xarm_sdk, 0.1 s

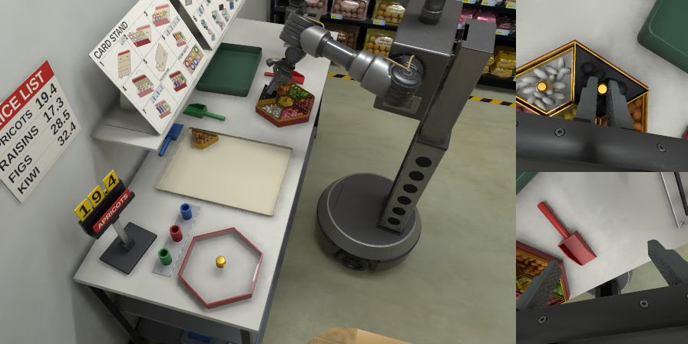R 589 -241 203, 0 0 -100, -17 -98 0, 110. L 583 58 82, 43 24 -87, 48 -87 -1, 13. Base. Camera 69 1313 1186, 26 -57 -78, -91 -41 -1
right.set_servo_cartesian([589.1, -241.0, 203.5, -179.9, -0.2, -10.1])
right.set_gripper_position(850)
left.set_servo_cartesian([583.3, 58.4, 81.9, -179.6, -29.8, 28.8])
left.set_gripper_position(101)
base.move(0.0, 0.0, 0.0)

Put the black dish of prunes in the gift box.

right.set_servo_cartesian([589.1, -240.8, 203.5, -180.0, -0.2, -10.1])
left.set_servo_cartesian([583.5, 58.4, 65.7, -179.7, -29.9, 28.8])
left.set_gripper_position(0)
